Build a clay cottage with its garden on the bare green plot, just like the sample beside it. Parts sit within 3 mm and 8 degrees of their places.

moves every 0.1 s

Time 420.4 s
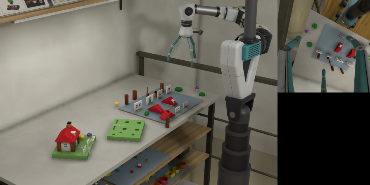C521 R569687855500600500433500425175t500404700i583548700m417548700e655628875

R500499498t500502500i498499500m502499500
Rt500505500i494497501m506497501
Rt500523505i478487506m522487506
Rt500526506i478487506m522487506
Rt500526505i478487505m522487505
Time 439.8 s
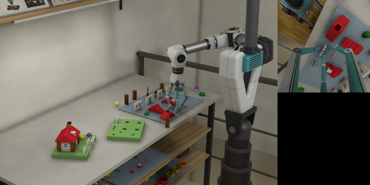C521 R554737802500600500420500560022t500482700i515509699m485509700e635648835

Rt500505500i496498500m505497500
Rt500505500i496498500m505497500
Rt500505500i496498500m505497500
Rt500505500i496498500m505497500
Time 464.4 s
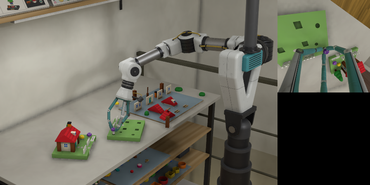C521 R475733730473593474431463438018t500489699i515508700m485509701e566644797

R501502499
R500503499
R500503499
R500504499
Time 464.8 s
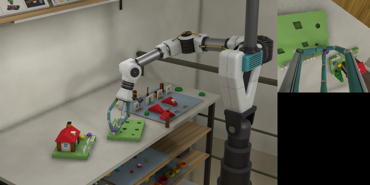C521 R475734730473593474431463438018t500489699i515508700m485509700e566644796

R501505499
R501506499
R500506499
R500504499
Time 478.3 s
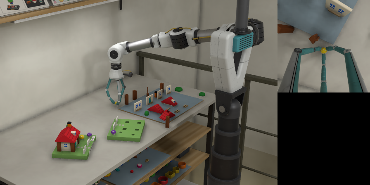C521 R472738823500600500433500426019t500484699i513508699m485508699e558642810

R502473484i493496498
R504466467t500504499i494496498m506497498
R506467447i495497499m505497499
R507472433
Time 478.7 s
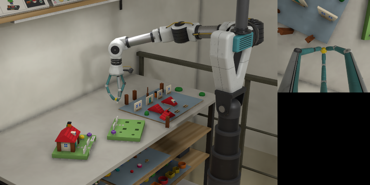C521 R472730817500600500433500426019t500484699i513508699m486508699e560634816

R508480424i495496498
R508486420
R508491419
R508493419
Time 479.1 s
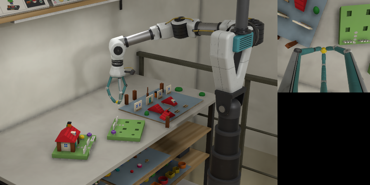C521 R475723789500600501433500426019t500484699i513507699m486508699e558629814

R508496418
R508498418
R508501419
R508504420
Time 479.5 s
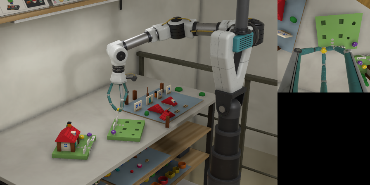C521 R478723761500600500433500426019t500484699i513507699m486508699e552628805

R507509425
R507513433
R505517449
R503519466
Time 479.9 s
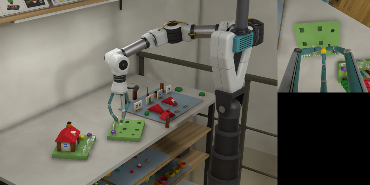C521 R480727738500600500433501426019t500484699i513507699m486508699e547630792

R502516481
R501510492
hold
R501500500
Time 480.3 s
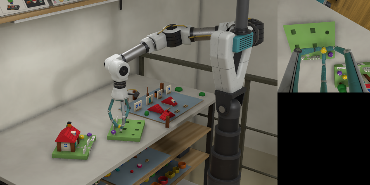C521 R480731734500600500433500426019t500484699i513507699m486508699e546633789

hold
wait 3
R501499501
hold
hold
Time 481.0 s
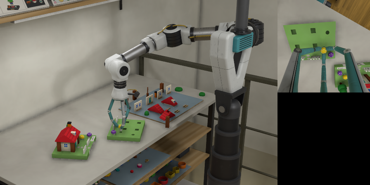C521 R481731734500600500433500426019t500484699i513507699m486508699e546633789

hold
hold
R501500498502500501500
R501501496505500503500
R502502495506500504500
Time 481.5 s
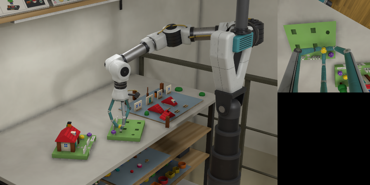C521 R481732734498600503433501426019t500484699i513507699m486508699e546633788

R502502496
R501502498502500502500
R501503499
R501503499
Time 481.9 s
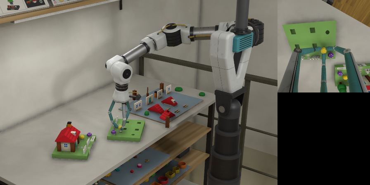C521 R480733733496600506433502426019t500484699i513507699m486508699e545632787

R501502499
R501502500
R501504500
R501506500
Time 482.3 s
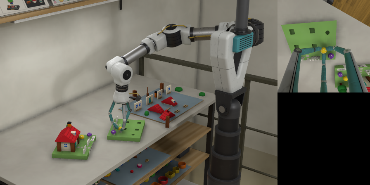C521 R481734733496600506433502426019t500484699i513507699m486508699e545633787

R500506500
R500504499
R501502499
hold
